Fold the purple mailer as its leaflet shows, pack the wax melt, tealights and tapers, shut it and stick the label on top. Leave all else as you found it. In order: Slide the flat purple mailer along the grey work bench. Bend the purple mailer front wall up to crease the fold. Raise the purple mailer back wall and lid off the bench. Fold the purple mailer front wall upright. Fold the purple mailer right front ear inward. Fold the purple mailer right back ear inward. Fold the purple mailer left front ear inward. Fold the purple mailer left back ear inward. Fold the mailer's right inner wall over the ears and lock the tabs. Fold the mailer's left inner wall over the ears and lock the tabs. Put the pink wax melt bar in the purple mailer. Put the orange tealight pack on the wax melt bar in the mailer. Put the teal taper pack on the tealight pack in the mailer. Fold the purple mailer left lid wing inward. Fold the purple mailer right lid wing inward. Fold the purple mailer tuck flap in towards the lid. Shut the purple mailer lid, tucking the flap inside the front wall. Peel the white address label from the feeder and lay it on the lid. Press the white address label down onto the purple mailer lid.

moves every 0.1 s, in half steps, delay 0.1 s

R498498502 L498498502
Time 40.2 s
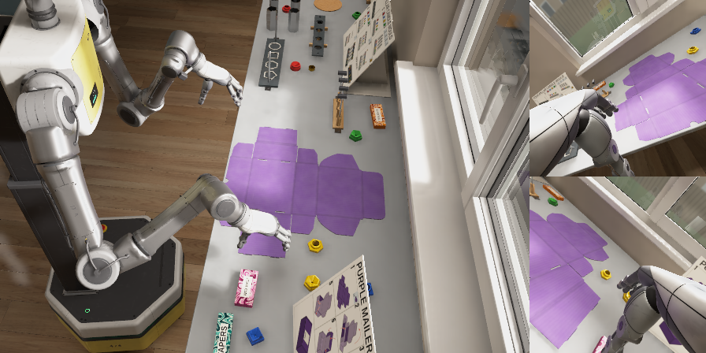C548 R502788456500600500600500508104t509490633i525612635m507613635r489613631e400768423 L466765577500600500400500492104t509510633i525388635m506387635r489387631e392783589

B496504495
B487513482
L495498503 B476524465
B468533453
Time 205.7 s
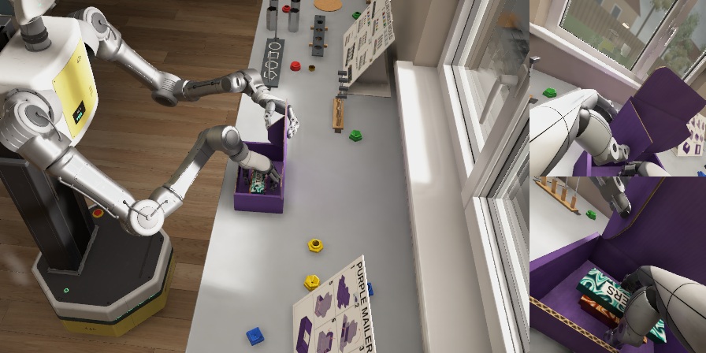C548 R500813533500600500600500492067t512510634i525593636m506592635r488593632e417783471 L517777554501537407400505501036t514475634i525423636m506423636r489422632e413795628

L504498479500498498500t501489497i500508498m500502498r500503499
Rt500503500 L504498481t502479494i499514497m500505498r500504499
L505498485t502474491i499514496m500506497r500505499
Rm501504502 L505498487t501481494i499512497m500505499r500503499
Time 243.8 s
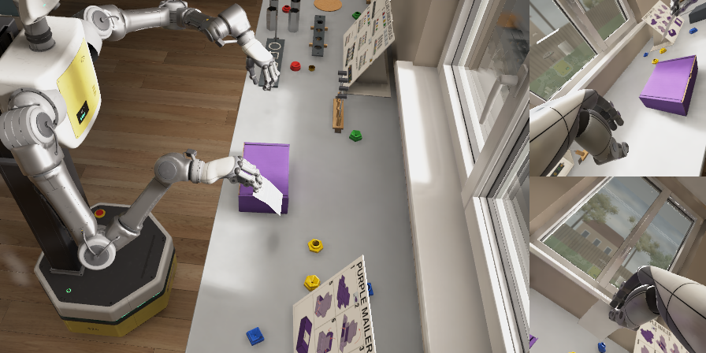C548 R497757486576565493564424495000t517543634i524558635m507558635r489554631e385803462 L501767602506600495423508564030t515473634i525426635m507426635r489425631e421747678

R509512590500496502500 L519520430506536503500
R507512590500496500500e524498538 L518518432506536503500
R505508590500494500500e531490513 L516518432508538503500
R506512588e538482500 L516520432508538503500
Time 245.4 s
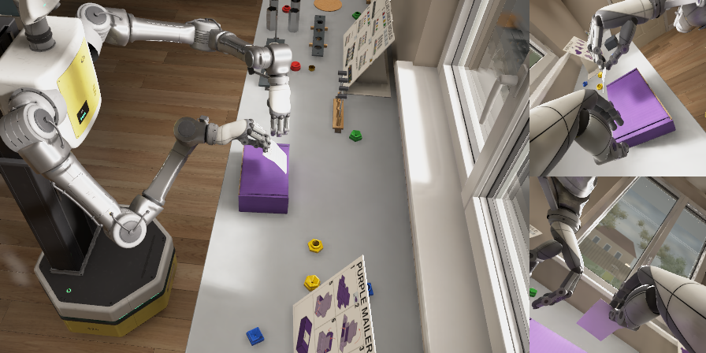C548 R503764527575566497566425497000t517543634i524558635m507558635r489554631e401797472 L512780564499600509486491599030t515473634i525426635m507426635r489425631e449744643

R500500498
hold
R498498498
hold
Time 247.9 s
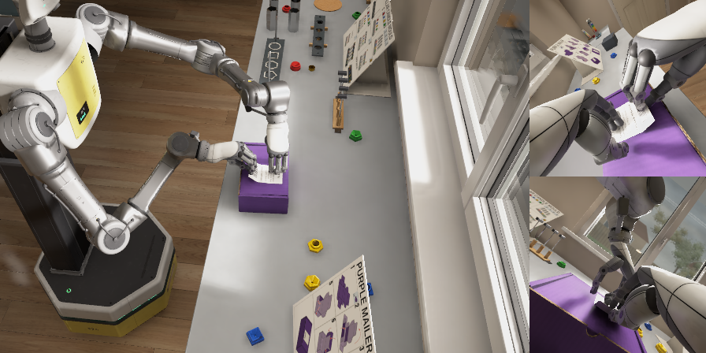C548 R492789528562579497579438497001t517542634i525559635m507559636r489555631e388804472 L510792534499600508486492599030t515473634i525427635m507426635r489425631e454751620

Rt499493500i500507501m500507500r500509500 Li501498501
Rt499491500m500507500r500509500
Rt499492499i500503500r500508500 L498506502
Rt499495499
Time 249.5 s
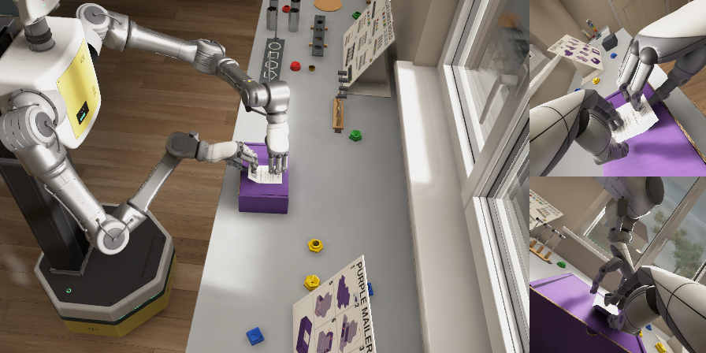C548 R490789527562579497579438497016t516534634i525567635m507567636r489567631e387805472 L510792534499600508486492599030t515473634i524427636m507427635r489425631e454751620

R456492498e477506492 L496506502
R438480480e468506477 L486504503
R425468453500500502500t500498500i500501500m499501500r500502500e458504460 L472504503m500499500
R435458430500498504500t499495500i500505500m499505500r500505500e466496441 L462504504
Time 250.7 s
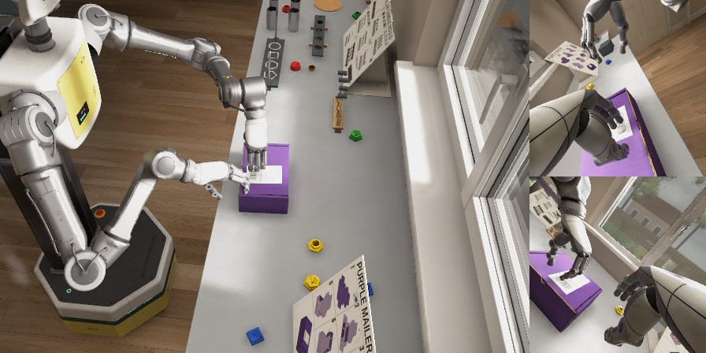C548 R481772486532595504592468523065t512510634i525592635m506592636r489592631e387779426 L494787538500600502482498598043t514478634i525418636m507420635r489420631e447756635

R528470417495476531500i500502500 L503454596490470499500t498511500i500492500m500490500r500489500
R528470417495476531500 L508468608496466498500t498511500i500491500m500490500r500490500
R527472423495478529500 L511470609498464498500t499507500r500493500
R516482452498488516500 L508470608498464500500
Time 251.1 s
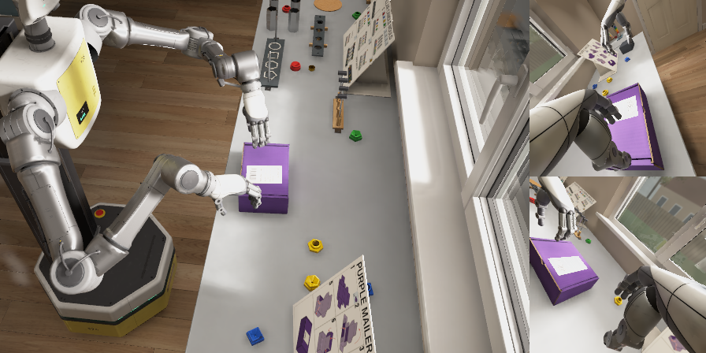C548 R486767470513599504591486538069t512509634i525594635m506594636r489594631e390763414 L495779556502600497463503593065t512490634i525408636m507408636r489408631e441756649

R504492483499496506500 L508470608498466500500
R496498500 L506472608498466498500
R496498502500500500500 L508472608498466498500
L508472606498466498500
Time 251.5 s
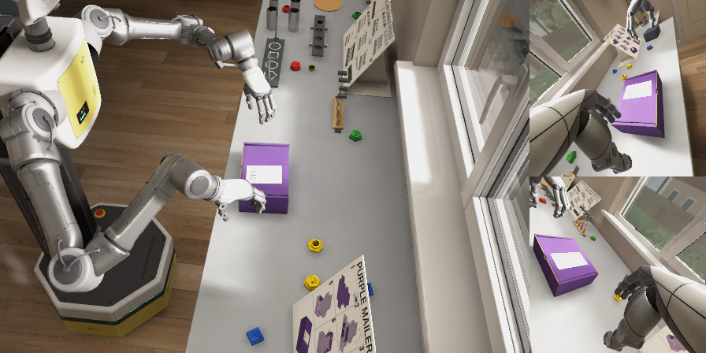C548 R487766466508600503591492542069t512509634i525594635m506594636r489594631e392756411 L497773578504600496441506580069t512491634i525406636m507406635r489406631e431754665

L508470606498464498500
L508470606498464498500
L508472600498468498500
L504482564498480498500
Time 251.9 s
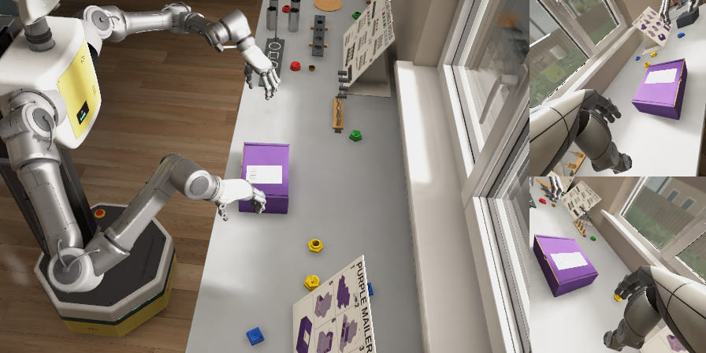C548 R487766466508600504591491542069t512509634i525594635m506594636r489594631e392756411 L500767603507600495421509560069t512491634i525406636m507406635r489406631e418748681

hold
hold
hold
hold
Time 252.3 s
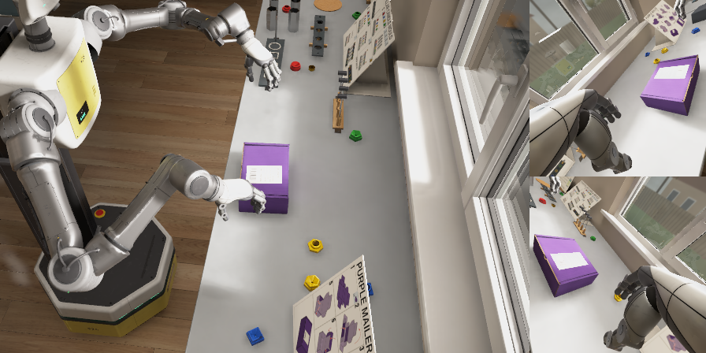C548 R487766466508600504591491542069t512509634i525594635m506594636r489594631e392756412 L500766606507600494419509558069t512491634i525406636m507406635r489406631e416748682

hold
R496498502
R496498504
hold
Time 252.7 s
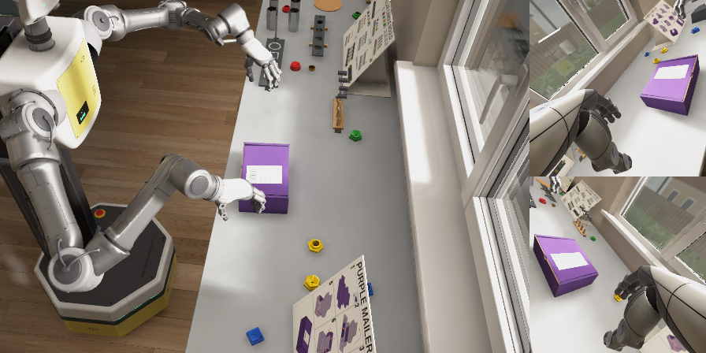C548 R487766466508600503591491542069t512509634i525594635m506594636r489594631e392756412 L500766606507600494419509558069t512491634i525406636m507406635r489406631e416748682

hold
hold
hold
hold
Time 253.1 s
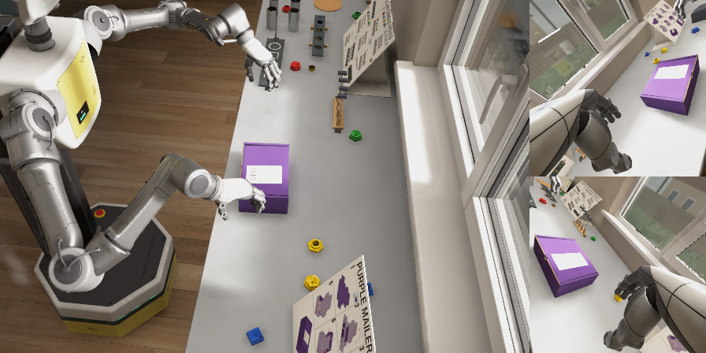C548 R487766467508600503591491542069t512509634i525594635m506594636r489594631e393756412 L500766606507600494419509558069t512491634i525406636m507406635r489406631e416748682

hold
hold
hold
hold
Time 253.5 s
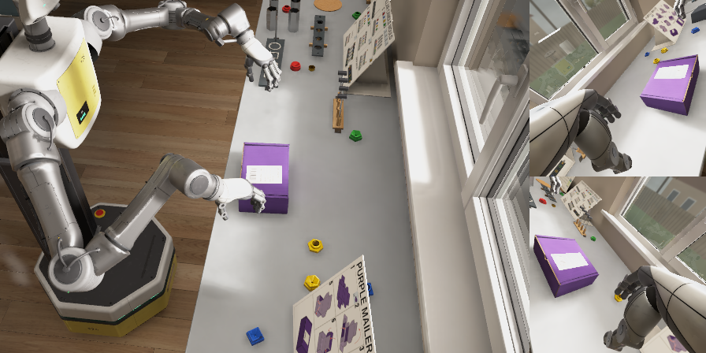C548 R487766467508600503591491542069t512509634i525594635m506594636r489594631e393756412 L500766606507600494419509558069t512491634i525406636m507406635r489406631e416748682

done
